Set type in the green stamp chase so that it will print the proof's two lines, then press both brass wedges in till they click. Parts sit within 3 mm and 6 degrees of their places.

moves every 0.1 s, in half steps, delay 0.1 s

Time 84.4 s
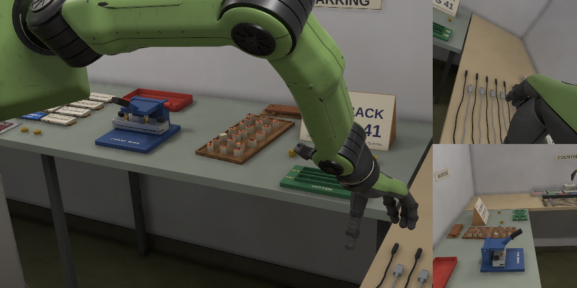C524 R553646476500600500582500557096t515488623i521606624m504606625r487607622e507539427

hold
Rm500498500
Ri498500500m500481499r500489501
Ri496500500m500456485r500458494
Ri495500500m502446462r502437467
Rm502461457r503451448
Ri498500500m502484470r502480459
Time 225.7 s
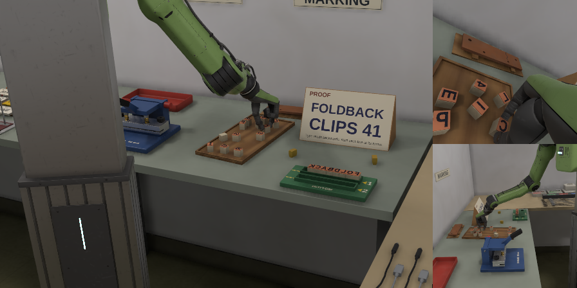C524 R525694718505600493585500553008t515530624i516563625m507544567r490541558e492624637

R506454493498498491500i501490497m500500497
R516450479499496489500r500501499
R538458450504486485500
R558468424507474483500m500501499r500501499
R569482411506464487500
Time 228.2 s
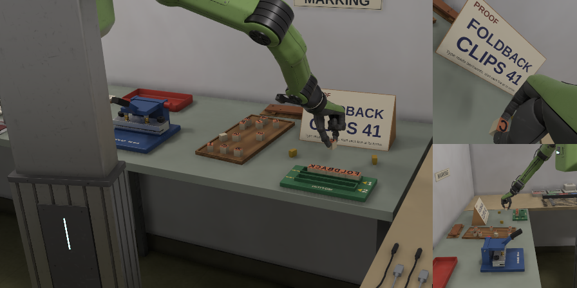C524 R566682652516598493569494572008t515530624i515563625m507545563r490543556e520581593

hold
R498500499
hold
hold
hold
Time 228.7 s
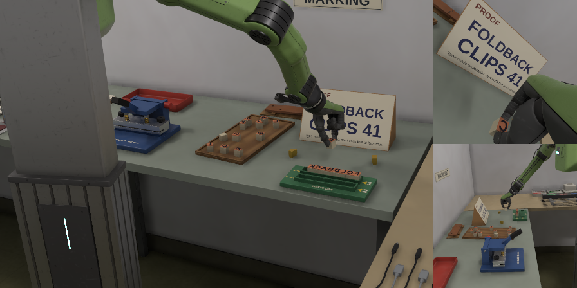C524 R565682653516598493569494572008t515530624i515563625m507545563r490543556e520581594

R512498485497494503500
R528496464494486507500
R543494439491478510500
R547492419490474514500
R539496401493474517500
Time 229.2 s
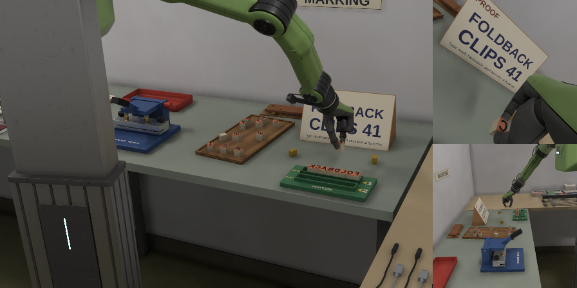C524 R573681642511599489558503581008t515530624i515563625m507545563r490543556e523575596

R526498389497478518500t502511497
R505508389504486516500
R488518399508492510500
R477524423509496506500
R477524448507498504500
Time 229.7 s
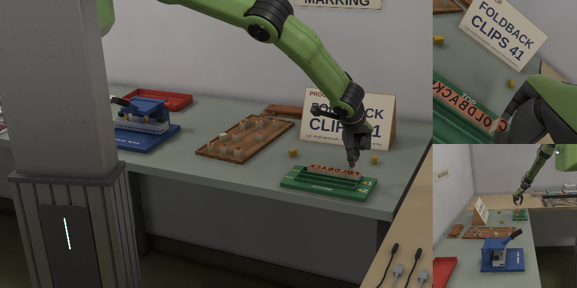C524 R574684616500600493547506588008t516530624i515563625m507545563r490543556e517581588

R484514473
R494506492502500501500
hold
hold
R498506499499496496500
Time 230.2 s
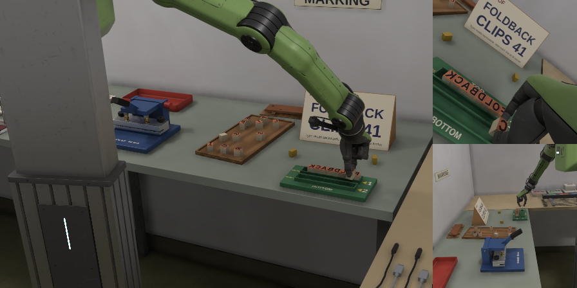C524 R572686613499600495547504588008t516530624i515563625m507545563r490543556e515583587

R496514499500494492500
R496520499500498492500
R498520499502502492500
R498520499502502492500
R498518499502502494500
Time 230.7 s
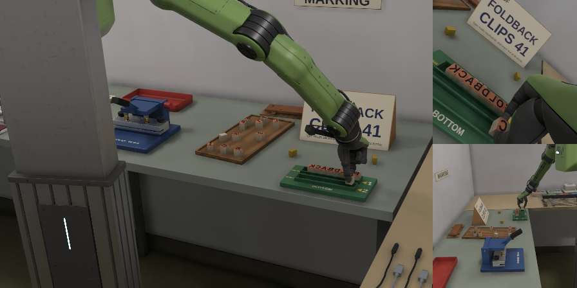C524 R572690612506600496546500589008t516530624i515563625m507545563r490543556e512588586

R498516499499502496500
R500512500501502496500
R501510498501502496500
R503506497
hold
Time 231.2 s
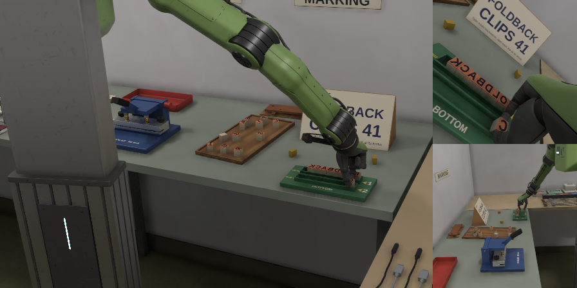C524 R572693612510599497547498588008t516531624i515563625m507545563r490543556e511592585

R502500499
R500500500500500500500
hold
Rt500508498i501492498
Rt500503499i500497499
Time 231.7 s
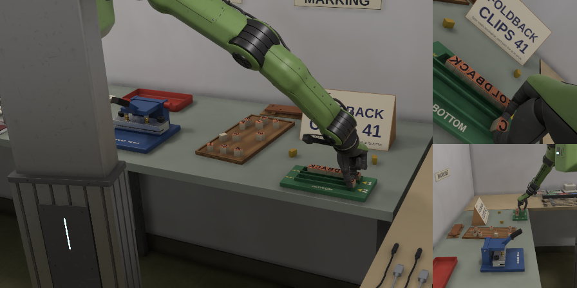C524 R572694612510599497547498588008t516531624i515563625m507545563r490543556e511592586

Rt500499500i500501500
Rt500498500i500502500
Rt500498500i500502500
hold
R500496500t500497500i500502500
R502478499502500507500i500503500m500499505r500499504
R499462504505498514500t500497500m500498507r500498506
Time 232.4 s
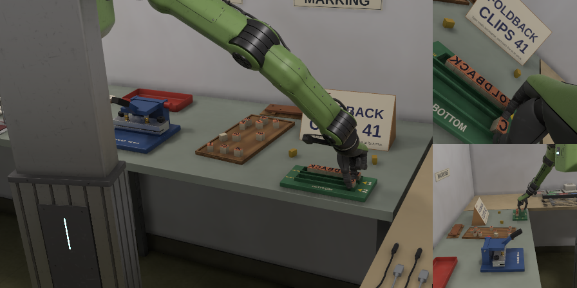C524 R572693612510599497547498588014t515527624i515567625m507545563r490543556e511591586

R487454525504492522500i500502500m500498507r500498507
R472458550502486523500m499500505r500499505
R461472560497486520500m499501504r500500504
R459488553493488512500m500500502
R471496530494492507500m500500502
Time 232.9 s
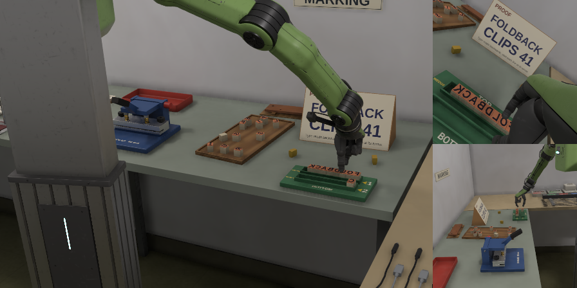C524 R566684621493600497539505592017t515525624i515570625m506543573r490540565e518579589

hold
R498500499
R500500500
B500500501
B500500507
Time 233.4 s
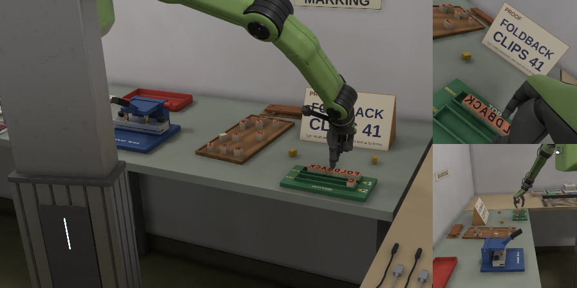C524 R563684623491599495537508593017t515525624i515570625m506543574r490540566e519578589

B500500518
R499500502 B500500533
B500500546
R499500504 B500500557
R499498504 B500500566
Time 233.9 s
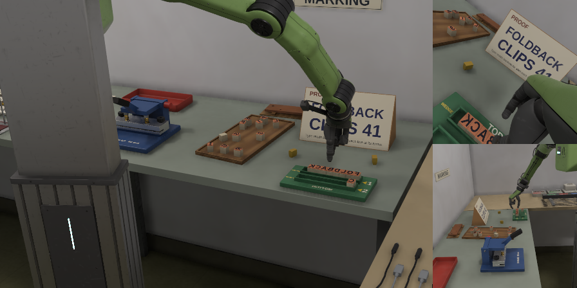C524 R562684640491599495527508596017t515525624i515570625m506543574r490540566e522578604

R499498504 B500500573
B500500577
B500500579
B500500579
B500500576
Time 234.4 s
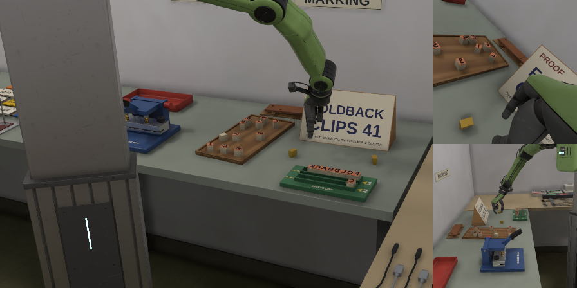C524 R550684683493599492500508600017t515525624i515570625m506543574r490540566e521577638

B500500570
B500500562
B500500552
R501500498 B500500540
B500500527
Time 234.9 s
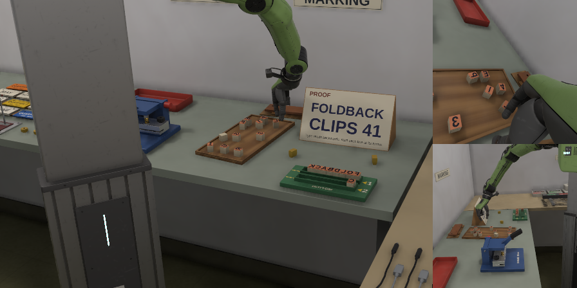C524 R532684715495599491478508597017t515525624i515570625m506543574r490540566e515577663

R503500497 B500500513
R503500497
hold
hold
R500500500
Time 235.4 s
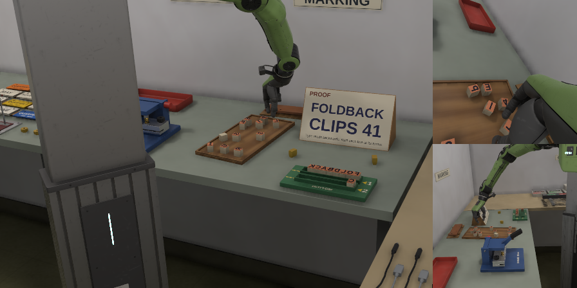C524 R529684719496599491475508596017t515525624i515570625m506543574r490540566e514577666

hold
hold
R502504507501506496500
R506510516504512493500
R508514525507518488500
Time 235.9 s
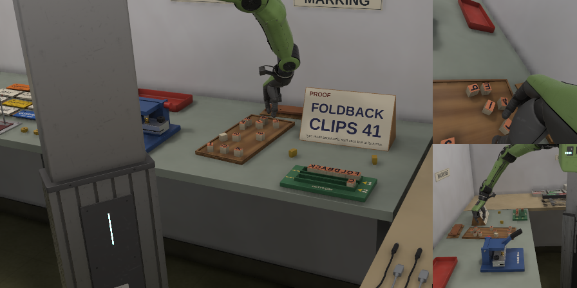C524 R529685720497600492477508597017t515525624i515570625m506543574r490540566e513578665

R511516528508522486500
R510516525507522488500
R507512519507516489500
R503506511504508493500
R501502504
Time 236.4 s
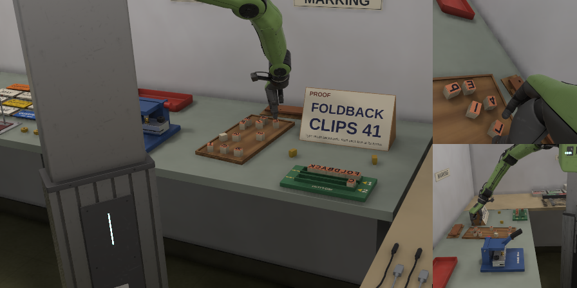C524 R532688726506600497494503600017t515525624i515570625m506543574r490540566e512582664

hold
hold
R499504504502502494500
R500508506503502490500
R502514509504502485500
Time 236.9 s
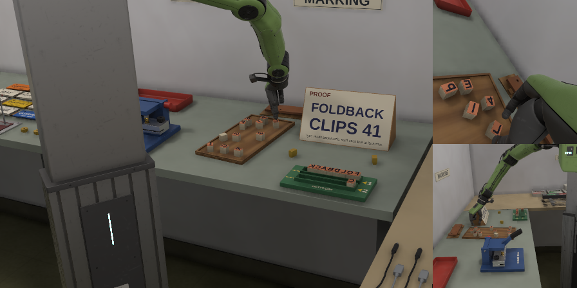C524 R532689727509600498495502600017t515525624i515570625m506543574r490540566e512584663

R502518509503502482500
R498520506502500484500
R498520501502500486500
R498522499501500488500
R498518501502500492500
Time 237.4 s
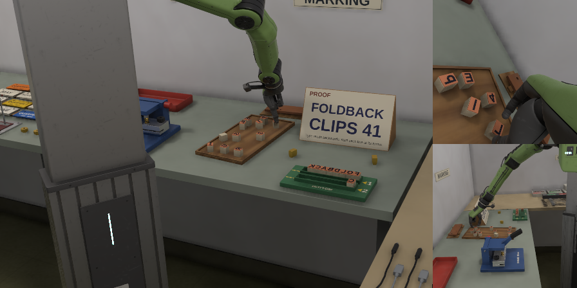C524 R533693728523597500496500600017t515525624i515570625m506543574r490540566e510590660

R498510499501500496500
R500504500
hold
R500500500t500503500i500496500
Rt500509500
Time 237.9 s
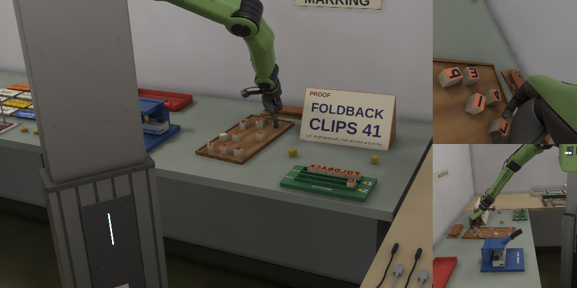C524 R533695729525597501496500600017t515525624i515569625m506543574r490540566e509593660

Ri500495500
Rt500503500i500495500
Rt500498500i500499500
Rt500503499i501495498m500500499r500500499
Rt501509497i501492497m500500497r500500497
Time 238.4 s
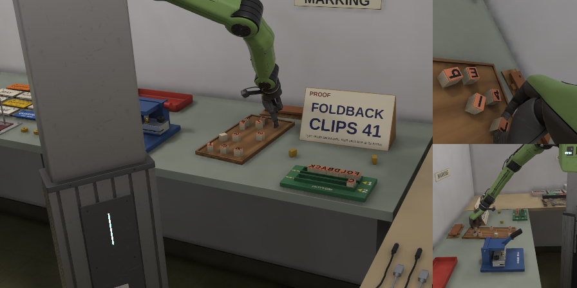C524 R533695729525597501496500600009t515530624i515565626m506543574r490540566e509593660

Rt501511497i501491497
Rm500500497r500500497
Rm500500497r500500497
Rm500500497
Rm500500497r500500497
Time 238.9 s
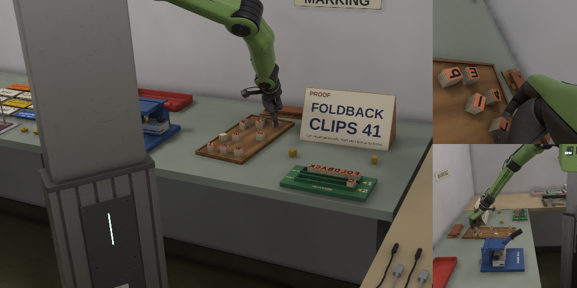C524 R533695728525597501496500600007t516531624i516564625m506543569r490541561e509593660

hold
R500496500m500500497r500501497
R502484501498500501500
R501468502495498505500m500500497
R495448511491494510500m500501498r500501499
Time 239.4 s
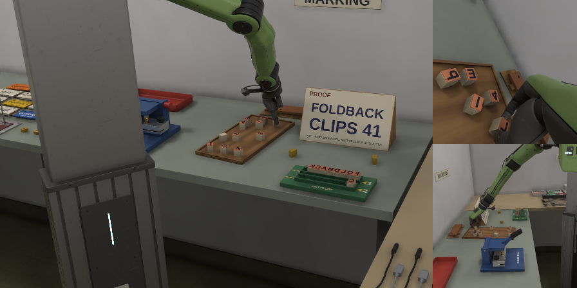C524 R533693729525597500496501600007t516531624i516564625m506543565r490541557e509591660

R483436524488488515500
R464432542488474522500
R446434556489460524500
R442430561489456524500
R446430556490460522500
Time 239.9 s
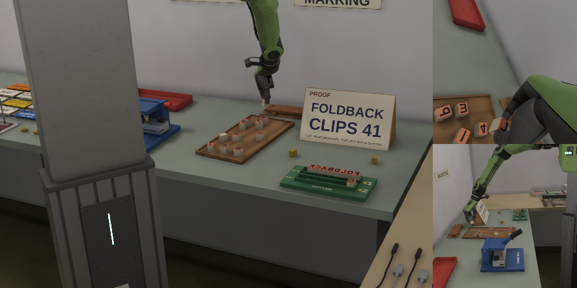C524 R523676739508600494470508595008t516531624i515564625m506544563r490542556e512569679

R455440544493466519500
R467454530496474514500
R481474516498486508500
hold
hold
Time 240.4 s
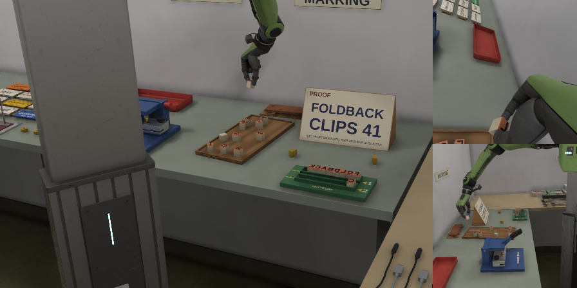C524 R515666746499599490451508587008t516531624i515564625m506544563r490542556e510563687

hold
B500500497
B500500489
B500500477
R502500499 B500500464
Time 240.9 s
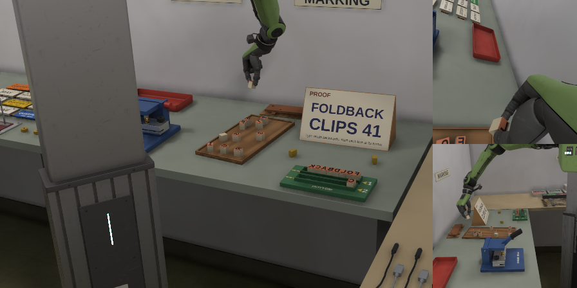C524 R519666743499599490454508588008t516531624i515564625m506544563r490542556e512563684

R503500497 B500500453
R503500497 B500500443
R503500497 B500500434
B500500427
B500500422
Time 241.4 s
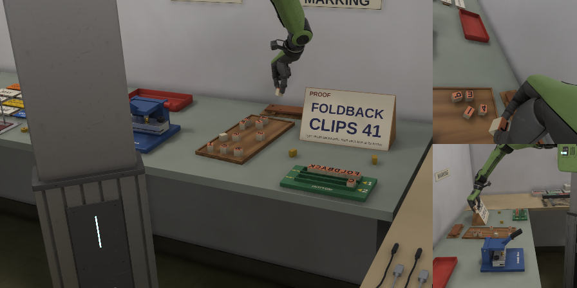C524 R540666719497599490471508595008t516531624i515564625m506544563r490542556e521563666

B500500420
B500500419
B500500419
B500500422
B500500427
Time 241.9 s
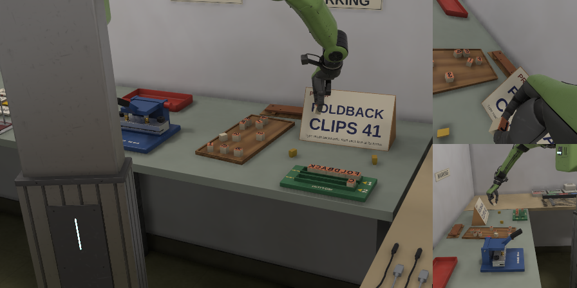C524 R564666670494600492502508600008t516531624i515564625m506544563r490542556e529564622

B500500434
B500500442
B500500452
R499500504 B500500464
B500500476
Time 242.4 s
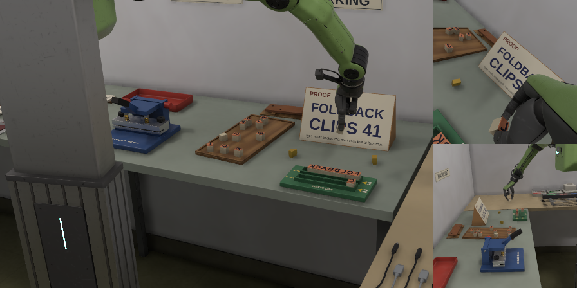C524 R571666637493600494522508597008t516531624i515564625m506544563r490542556e527564597

B500500488
R499498504
hold
R499500502
hold
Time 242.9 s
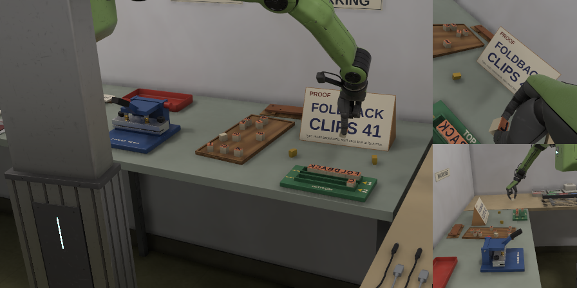C524 R571666634493600493524508597008t516531624i515564625m506544563r490542556e527563595

hold
R499514487497504495500
R497530474494508490500
R491550456494514484500
R486560444493518480500
R484564438492520477500
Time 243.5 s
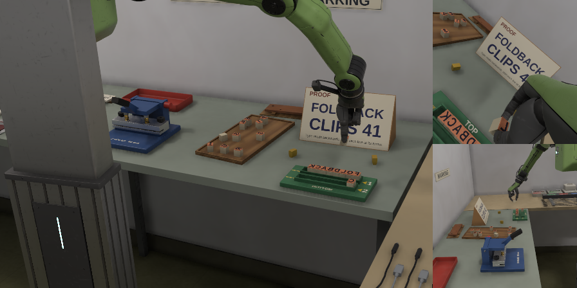C524 R570674628500600490531509595008t515531624i515564625m506544563r490542556e524568588

R483560440491522479500
R485550448490520483500
R487536463493516488500
R493518481496508493500
R498506493
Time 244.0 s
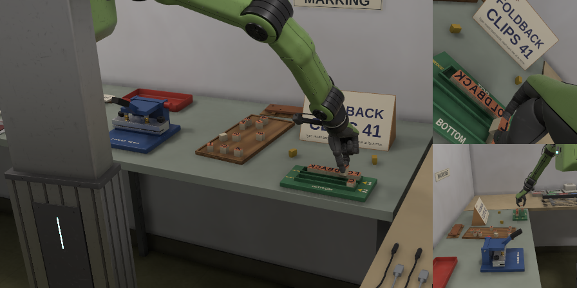C524 R568685615513598483547509588008t515531624i515564625m506544563r490542556e517576579

hold
hold
R497508503501500496500
R495516503504498493500
R496520501506498493500
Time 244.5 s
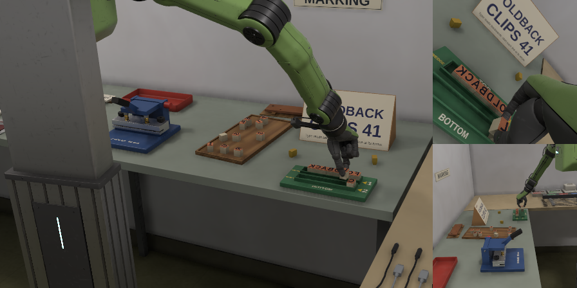C524 R568687615515597482548509587008t515531624i515564625m506544563r490542556e516578578

R498518499505500495500
R498518499503500495500
R498516499503500495500
R500514500
R501510498501500496500
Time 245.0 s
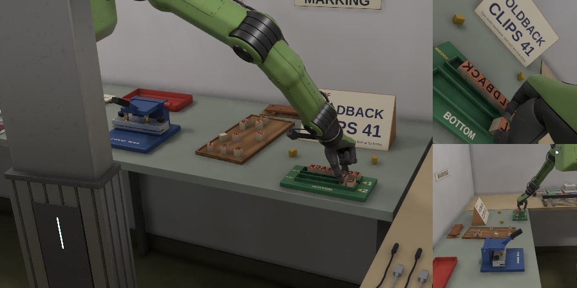C524 R567692615520597486548503588008t516531624i515564625m506544563r490542556e510587575

R501508498
R505504497501500498500
hold
hold
hold
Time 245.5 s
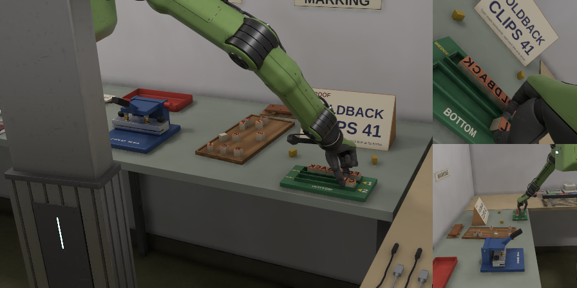C524 R568693614521597487548501588008t516531624i515564625m506544563r490542556e509589575

Rt500505499i500496499
Rt501500500i500499500
R500492500501500502500t500498500i500501500
R502476501502500509500t500497500i500503500
R497462495503496519500
R489458489505492528500t500498500m500500501
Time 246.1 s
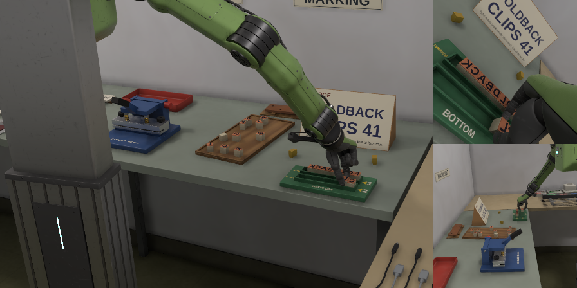C524 R568690614517598488548503588012t516529624i515566625m506544563r490542556e512583576

R479468480508490531500t500497500m500499505r500499505
R474480474512488526500i500501500m500500506r500498506
R475490477510488517500t500498500i500501500m500500504r500498506
Rm500500502r500499505
R495498497t500499501m500500502
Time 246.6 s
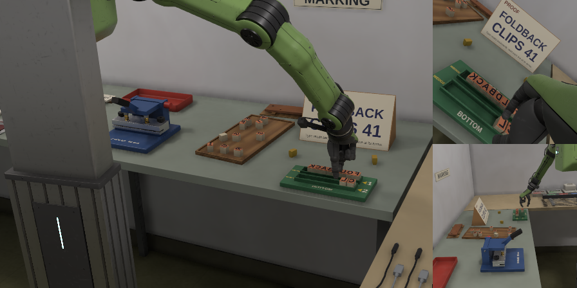C524 R562685609497600496538505592016t515526624i515569625m506544569r490540563e515578577

Ri500501501m500500502r500500502
Rm500500502
Rm500500502 B500500502
Rm500500502 B500500510
Rm500500502 B500500522
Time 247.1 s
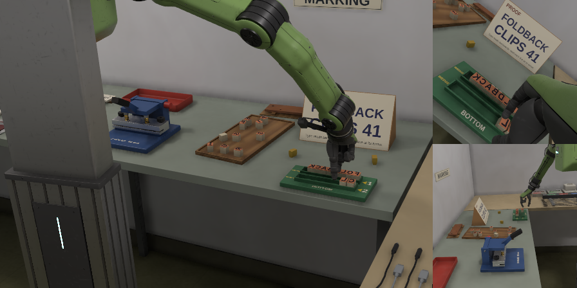C524 R562685610497600495537505593017t515525625i515570626m507543572r490540566e515578578

R499498504m500500502 B500500535
B500500546
B500500556
R499500502 B500500564
B500500571
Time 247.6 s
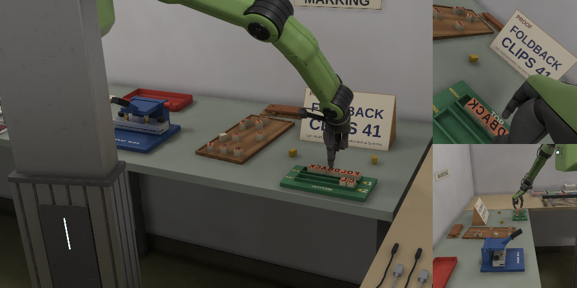C524 R561685634497600495523505597017t515525625i515570626m507543574r490540566e521578598

R499498502 B500500577
R497498503 B500500580
B500500582
B500500582
B500500581
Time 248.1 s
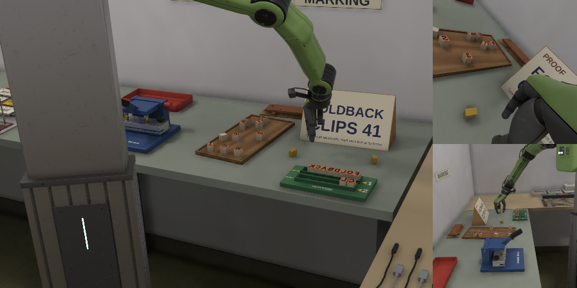C524 R552685674499600494498506600017t515525625i515570626m507543574r490540566e523578626

B500500577
B500500571
R501500498 B500500564
B500500556
B500500546
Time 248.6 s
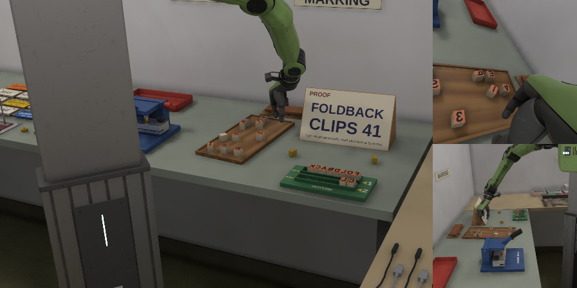C524 R530685715501600494470506595017t515525625i515570626m507543574r490540566e515578662

R501498498 B500500536
B500500524
R502500499 B500500512
R503500497
hold
